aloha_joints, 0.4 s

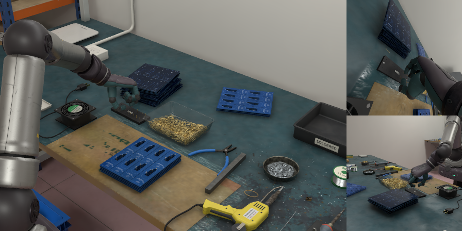R joints -37 42 -2 79 -53 53 69, 612 239 30, 1 -35 -94, 99 -14 6, 5, tips 17 32 106, 18 62 108, 6 43 74, -10 40 66, -21 39 59. Torso joints 474. Base. Camera -263 -746 821, 63 57 -53, 67 -74 -1
[-0.642, 0.727, -0.029, 1.375, -0.920, 0.917, 1.196, 0.06, 0.017, 0.032, 0.106, 0.018, 0.062, 0.108, 0.006, 0.043, 0.074, -0.010, 0.040, 0.066, -0.021, 0.039, 0.059, 0.474, 0.000, 0.000, 0.000]

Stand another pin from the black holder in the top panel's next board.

[-0.651, 0.750, -0.041, 1.379, -0.935, 0.895, 1.230, 0.05, 0.017, 0.033, 0.106, 0.019, 0.062, 0.108, 0.006, 0.043, 0.075, -0.010, 0.041, 0.065, -0.021, 0.039, 0.059, 0.474, 0.000, 0.000, 0.000]
